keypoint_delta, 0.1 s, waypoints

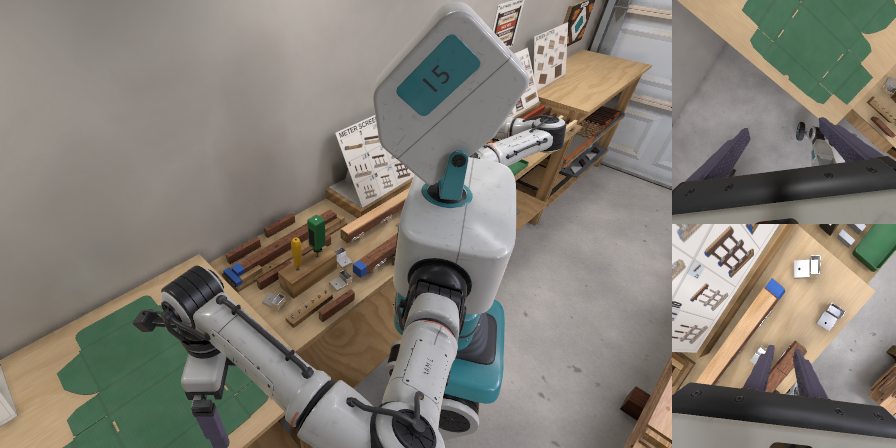R 345 871 1244, -4 100 7, 95 6 -30, 36. L -184 662 339, 0 100 0, -2 0 100, 128. Base. Camera 1020, 0 64 77, 100 1 0

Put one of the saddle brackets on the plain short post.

R523494530532505510501497461 L501500500 B500500500
